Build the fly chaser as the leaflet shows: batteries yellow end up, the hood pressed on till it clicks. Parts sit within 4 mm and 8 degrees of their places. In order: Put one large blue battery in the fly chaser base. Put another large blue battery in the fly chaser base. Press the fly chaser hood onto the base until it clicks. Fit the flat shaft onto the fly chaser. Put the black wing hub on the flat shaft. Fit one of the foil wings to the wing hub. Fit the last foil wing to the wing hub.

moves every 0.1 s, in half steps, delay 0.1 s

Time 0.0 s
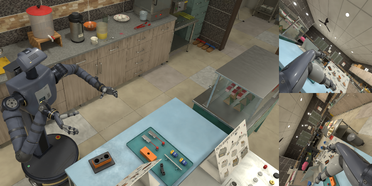C542 R437769473599499513513521403096t515488623i521606624m504606625r487607622l472604602e358825448 L470820587505492400406533493096t515512623i521394624m504394625r487393622l472396602e383832682

hold
R500496500 L500496500
R500486500e500486500 L500486500e500486500
R500470500e498470500 L500472500e500470500
R498458500e500458500 L498458500e500458500
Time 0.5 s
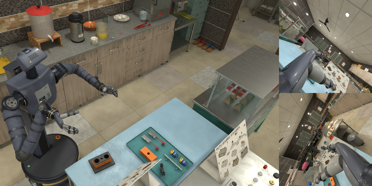C542 R437767473599499513513521403096t515488623i521606624m504606625r487607622l472604602e358824448 L470817587505492400406533493096t515512623i521394624m504394625r487393622l472396602e383831682

R498450500e506454500 L498448500e500454502
R500450500e506454500 L500448500e502456502
R500456500e504458500 L500456500e500458500
R500460500e500460500 L500460500e500460500
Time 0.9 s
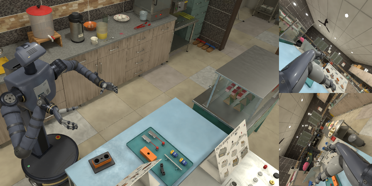C542 R437756473599499513513521403096t515488623i521606624m504606625r487607622l472604602e359814448 L470807587505492400406533493096t515512623i521394624m504394625r487393622l472396602e383821682

R500460500e500460500 L500460500e500460500
R500460500e500460500 L500460500e500460500
R500460500e498460500 L500462500e500460500
R500460500e498460500 L500460500e500460498
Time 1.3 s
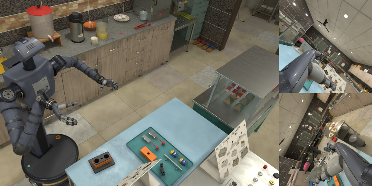C542 R437748473599499513513521403096t515488623i521606624m504606625r487607622l472604602e359805448 L470798587505492400406533493096t515512623i521394624m504394625r487393622l472396602e383812682

R498458500e500458500 L500458500e500458500
R498458500e500460500 L500458500e500460500
R500464500e496462500 L498464500e498462498
R500476500e490472500 L500476500e498468498
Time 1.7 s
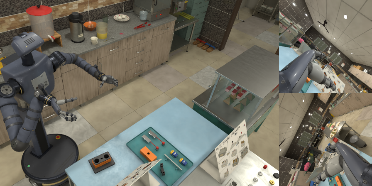C542 R437739473599499513513521403096t515488623i521606624m504606625r487607622l472604602e359796448 L470789587505492400406533493096t515512623i521394624m504394625r487393622l472396602e383803682

Re492486500 L500490500
hold
hold
hold
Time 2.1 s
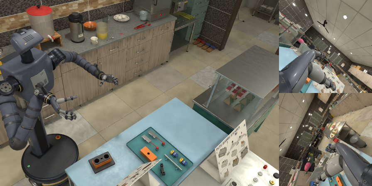C542 R436737473599499513513521403096t515488623i521606624m504606625r487607622l472604602e357793448 L470787587505492400406533493096t515512623i521394624m504394625r487393622l472396602e383799682

hold
hold
B501500503
B502500509
B503500517
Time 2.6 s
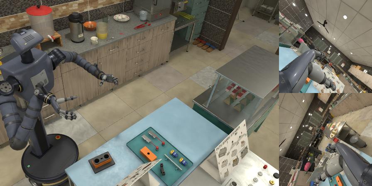C542 R437737474599499514513521403096t515488623i521606624m504606625r487607622l472604602e358793448 L470787588505492400406533492096t515512623i521394624m504394625r487393622l472396602e383799682

B504500524
R502498502 L500500502 B505500530
R502498502 B506500536
B507500542
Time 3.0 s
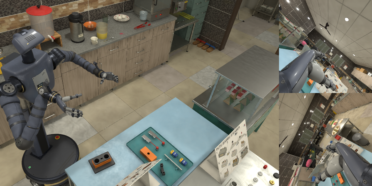C542 R445737480598499520520521404096t515488623i521606624m504606625r487607622l472604602e368793450 L470787596512492401407533486096t515512623i521394624m504394625r487393622l472396602e377799684

L500500502 B508500548
R500500502 B509501553
B510501559
B511501563
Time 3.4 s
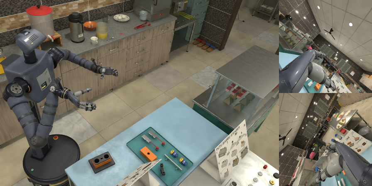C542 R459737496594499534533521408096t515488623i521606624m504606625r487607622l472604602e388793455 L468787614526492404409533473096t515512623i521394624m504394625r487393622l472396602e363799688

R502500502 B512501567
B513501571
B513501574
B514501577
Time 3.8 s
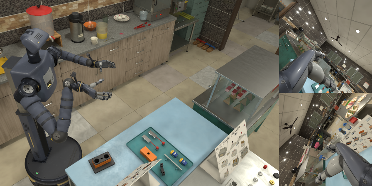C542 R477737521585499552551521417096t515488623i521606624m504606625r487607622l472604602e415793467 L461787639544492411417533455096t515512623i521394624m504394625r487393622l472396602e344799691

B514501580
L498500502 B514501583
B514501584
B515501584
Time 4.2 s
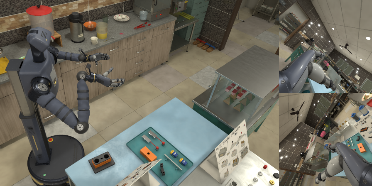C542 R490737556571499571569521431096t515488623i521606624m504606625r487607622l472604602e442793488 L446787666564492424430533437096t515512623i521394624m504394625r487393622l472396602e320799688

B515501585
B515501585
B515501584
B515501583
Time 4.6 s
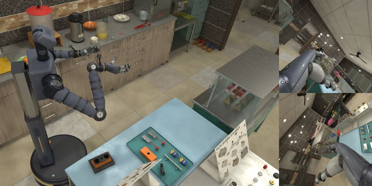C542 R495737594550499586585521451096t515488623i521606624m504606625r487607622l472604602e466793517 L424787690582492443448533421096t515512623i521394624m504394625r487393622l472396602e297799679

B514501581
B513501579
B513501576
L500498498 B513501572
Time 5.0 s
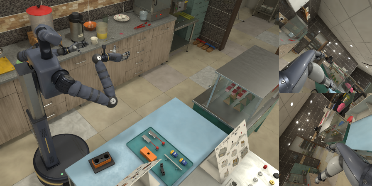C542 R490737632528499596594521473096t515488623i521606624m504606625r487607622l472604602e481793549 L398787707593492465469533411096t515512623i521394624m504394625r487393622l472396602e277799665

B512501568
B511501564
B511501560
B510501554
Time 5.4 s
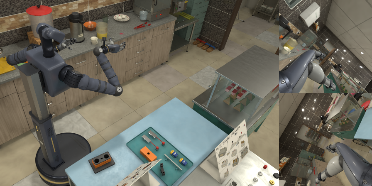C542 R478737661507499600597521493096t515488623i521606624m504606625r487607622l472604602e487793579 L373787716598492485488533406096t515512623i521394624m504394625r487393622l472396602e263799650

B508501549
L502500500 B507501543
R500498496 B507501538
B506501531
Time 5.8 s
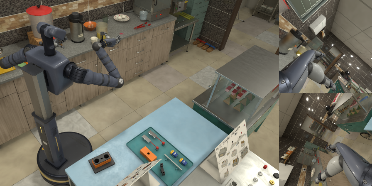C542 R466737681492499600597521508096t515488623i521606624m504606625r487607622l472604602e487793601 L354787720600492500503533406096t515512623i521394624m504394625r487393622l472396602e255799637

R502500498 B504501525
B503501518
R502500496 L502498498 B502501512
hold
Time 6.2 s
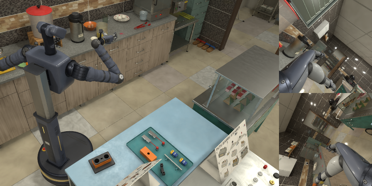C542 R459737691484499599596521516096t515488623i521606624m504606625r487607622l472604602e486793612 L344787720599492508510533406096t515512623i521394624m504394625r487393622l472396602e252799631

B503501497
B509501488
B517500478
L506502506 B525500467
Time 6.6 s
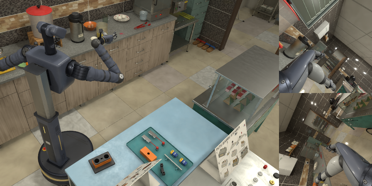C542 R459736691484499599596521516096t515488623i521606624m504606625r487607622l472604602e487793614 L344787721599491508510533406096t515512623i521394624m504394625r487393622l472396602e253799632

R508504506 B532499457
L506502504 B538498448
B544498441
R504500498 L504500498 B550497436
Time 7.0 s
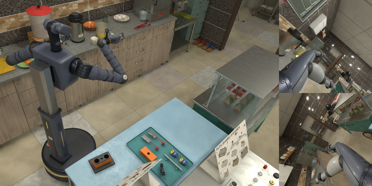C542 R477737692495499600598521505096t515488623i521606624m504606625r487607622l472604602e496793612 L366787735600491497500533406096t515512623i521394624m504394625r487393622l472396602e266799656

B555496429
B559495424
R506502500 L506500502 B562495422
B565495420
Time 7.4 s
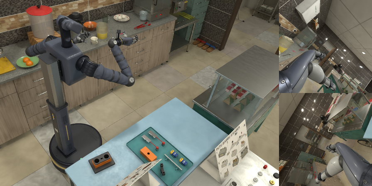C542 R508736688515499599597521486096t515488623i521606624m504606625r487607622l472604602e511793605 L408787752597491477481533407096t515512623i521394624m504394625r487393622l472396602e294799695

B567494418
B568494416
B568494418
B567494420
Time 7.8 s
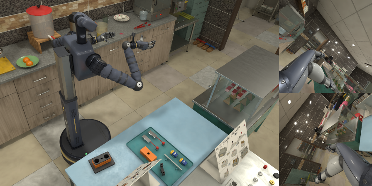C542 R545737674539499592590521463096t515488623i521606624m504606625r487607622l472604602e527793593 L464787761588491454459533415096t515512623i521394624m504394625r487393622l472396602e339799733

B566494422
B563494426
B560495430
B556495435
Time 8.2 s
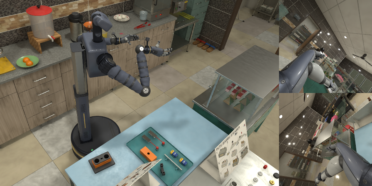C542 R577737652560499580579521442096t515488623i521606624m504606625r487607622l472604602e540793578 L520787756575492434439533427096t515512623i521394624m504394625r487393622l472396602e391799760

B551496441
B546497448
B540497455
L494498500 B534497460
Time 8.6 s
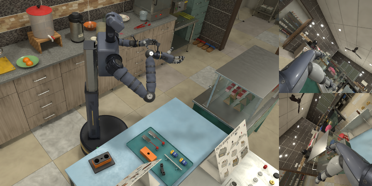C542 R599737630574499568566521428096t515488623i521606624m504606625r487607622l472604602e548793565 L561787743561492421427533440096t515512623i521394624m504394625r487393622l472396602e436799771

R496498500 B527498470
R496498502 L494498500 B519498481
B511499489
L492498504 B505499495
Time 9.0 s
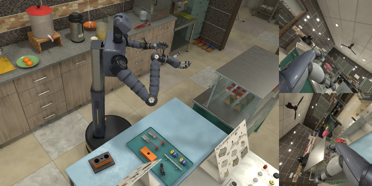C542 R609737616580499559558521422096t515488623i521606624m504606625r487607622l472604602e551793557 L583787732552492415421533448096t515512623i521394624m504394625r487393622l472396602e462799773

hold
hold
hold
hold
